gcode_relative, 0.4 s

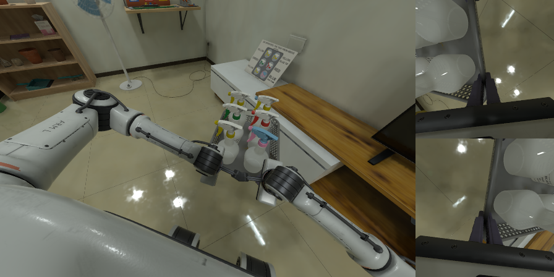R 446 -93 467, 47 0 -88, 88 0 47, 8. L 447 87 468, 47 0 -88, -88 0 -47, 7. Base. Camera 145 25 994, 63 21 -74, 32 -95 0

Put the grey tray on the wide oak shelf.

T1 G91 G1 X0.0 Y0.0 Z0.0 A0.0 B0.0 C0.0 S0.0
T2 G91 G1 X0.0 Y0.0 Z0.0 A0.0 B0.0 C0.0 S0.2
M100 (base) -2.7 0.0 -1.4
